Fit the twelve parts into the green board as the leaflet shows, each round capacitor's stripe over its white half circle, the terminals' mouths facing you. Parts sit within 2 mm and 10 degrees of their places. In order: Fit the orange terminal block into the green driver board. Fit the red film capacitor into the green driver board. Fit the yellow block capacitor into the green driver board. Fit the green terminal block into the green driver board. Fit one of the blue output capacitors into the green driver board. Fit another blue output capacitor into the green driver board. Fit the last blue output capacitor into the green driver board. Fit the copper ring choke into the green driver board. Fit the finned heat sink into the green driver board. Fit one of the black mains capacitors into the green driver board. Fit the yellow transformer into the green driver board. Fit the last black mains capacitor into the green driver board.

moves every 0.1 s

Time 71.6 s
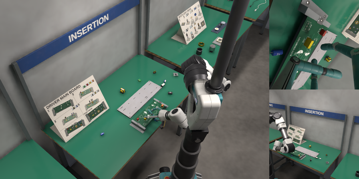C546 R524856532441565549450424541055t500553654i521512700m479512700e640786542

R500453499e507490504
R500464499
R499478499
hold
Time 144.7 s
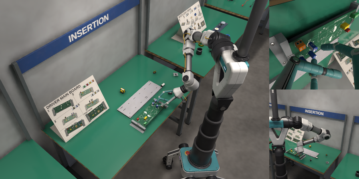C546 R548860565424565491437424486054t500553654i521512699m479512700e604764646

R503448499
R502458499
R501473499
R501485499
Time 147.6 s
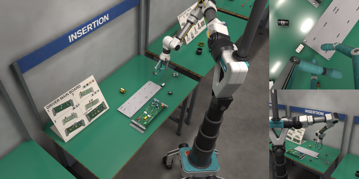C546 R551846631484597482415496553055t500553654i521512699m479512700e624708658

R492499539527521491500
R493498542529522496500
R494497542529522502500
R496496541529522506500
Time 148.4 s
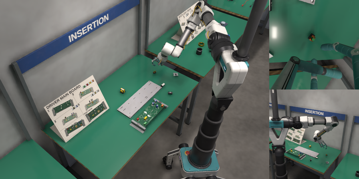C546 R548844659482587545449452572055t500553654i521512699m479512700e620718659

R503494512515509518500
R503495506511506514500
R502496502506503509500
hold
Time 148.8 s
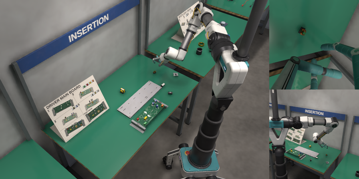C546 R548842663473578556462438568055t500553654i521512699m479512700e620721659

R501498499
hold
hold
hold
R501501500501500502500
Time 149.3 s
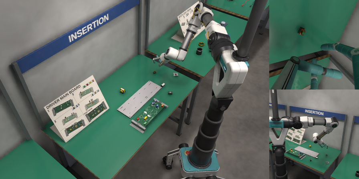C546 R548842663473578556462437568055t500553654i521512699m479512700e620721659

R502507500501500503500
R502524499
R502541499
R500552499500499501500
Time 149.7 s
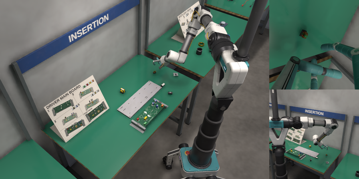C546 R548850663471577557464436568055t500553654i521512699m479512700e619726659

R499553501
R499544502
R500532502
R500518502500500501500
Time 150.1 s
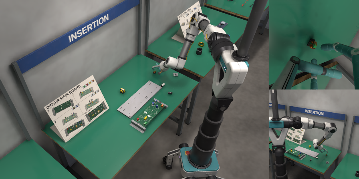C546 R548864664470577557464436568055t500553654i521512699m479512700e616738657

hold
hold
hold
hold
R499504501
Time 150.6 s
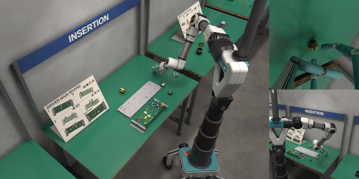C546 R547866664470576557464436567055t500553654i521512699m479512700e616740657

R497510504500501500500
R495517507
R494520509
R495519509
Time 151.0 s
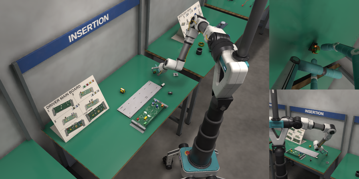C546 R546870666470577557465436568055t500553654i521512699m479512700e615744656

R496516507
hold
hold
hold
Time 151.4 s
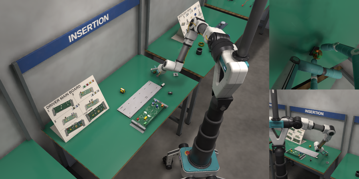C546 R545875668470577557465436568055t500553654i521512699m479512700e615747655

hold
Ri496497501m505497501
Rm504498502
Rm504498501
Ri495497501m506497500
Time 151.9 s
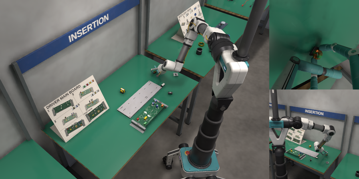C546 R545875668470577557465436568049t500553654i517510700m483510701e615747655

Ri495497500m507496499
Ri494497500m507496499
Ri492497499m508496499
Rm507498499
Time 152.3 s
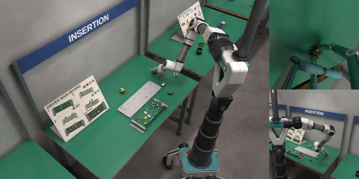C546 R545875668470577557465436568044t500553654i515507702m487506701e615747655

R501499499
Ri494499499m506501499
hold
hold
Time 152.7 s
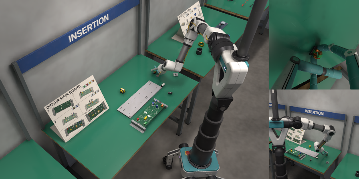C546 R545875668470577557465436568043t500553654i514507702m487506702e615747655

R501489499
R500479497
R498464488500499500500
R495454474500498500500
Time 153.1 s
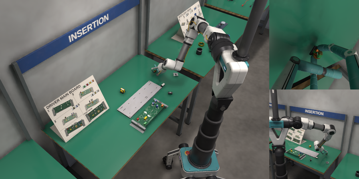C546 R545870667470577557464436568043t500553654i514507702m487507702e615744656

R491453455500496500500
R487459439500494500500
R485469427500493499500
R483477422500492500500e485524492
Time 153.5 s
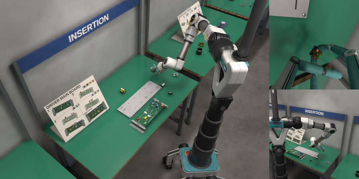C546 R541857651467577555461436566043t500553654i514507702m487507702e615741656

R483484419500492500500
R482490418500491500500
R482495417500491500500
R482497417500491500500
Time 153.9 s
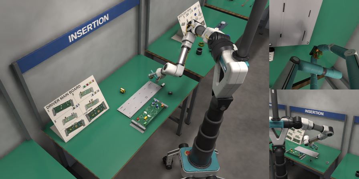C546 R534854626463577551454436562043t500553654i514507702m487507702e608754652

R483498416500492500500e472552468
R483498417501492500500e469551464
R483498417501492500500e468549459
R482498417501491501500e468546456
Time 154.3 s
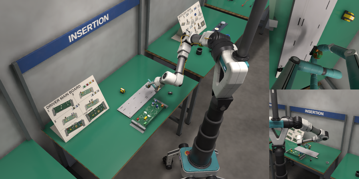C546 R528854600458577548449436558043t500553654i514507702m487507702e599771640

R482498417500491501500e468543452
R483499416500491501500e468539449
R482500417500492501500e468536445
R483502417500491500500e468532442
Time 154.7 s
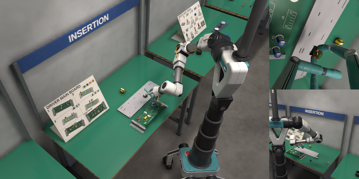C546 R521854573453577544444436552043t500553654i514507702m487507702e588785624

R483505417501491500500e470528440
R484509420501491501500e473524440
R487518433500493501500e480519448
R490527450500495501500
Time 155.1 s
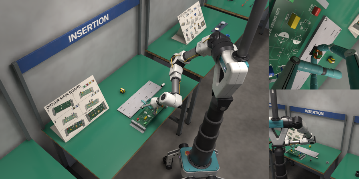C546 R515857548449576541440435546043t500553654i514507702m487507702e579793604

R495530471
R498527485
R500518495
R501509498499499500500
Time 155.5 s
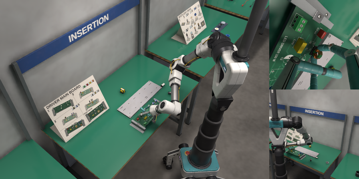C546 R514865541448576540439435545043t500553654i514507702m487507702e578797597

hold
hold
hold
hold
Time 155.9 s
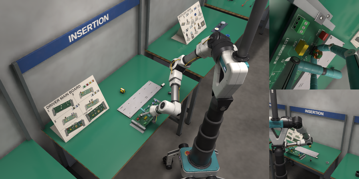C546 R514866541448576539439435545043t500553654i514507702m487507702e578797598

R501500500498500499500
R501501501496499499500
hold
R501501501
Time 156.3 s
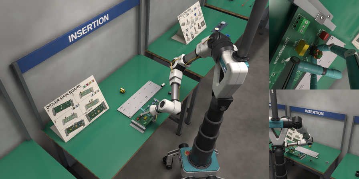C546 R514867541448578536438437547043t500553654i514507702m487507702e579796599

R501501499
R501502499
R501502499
R501502499
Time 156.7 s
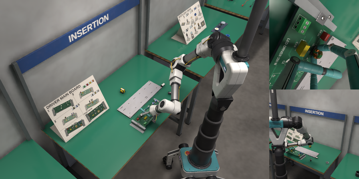C546 R514868541448578535438437547043t500553654i515507702m487507702e579796600

hold
hold
hold
hold
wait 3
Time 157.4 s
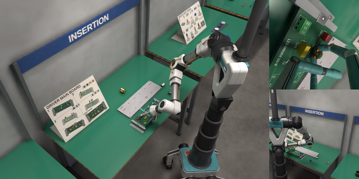C546 R514868541448578535438437547043t500553654i515507702m487507702e579797600

R501500499
hold
hold
R501499499
hold
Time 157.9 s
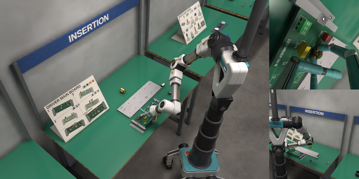C546 R514869541448578535438437547043t500553654i515507702m487507702e579797599

hold
Ri506503500m494503500
Ri505503500
Ri505503500
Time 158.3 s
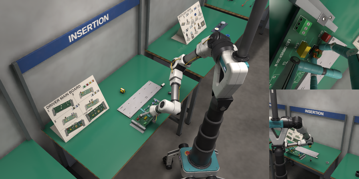C546 R514869541448578535438437547049t500553654i518509702m483509702e579797599

Ri502502499m497502499
Rm499501499
Ri499501498m500501498
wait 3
R503490498e497496503
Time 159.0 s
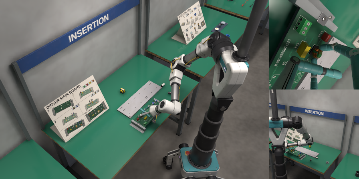C546 R514868541448578535438437547051t500553654i519511700m481511700e579797599

R505481499499500500500e497494507
R506467509497501500500e500489521
R507460524494502499500e506483537
R506460546490504499500e516472560
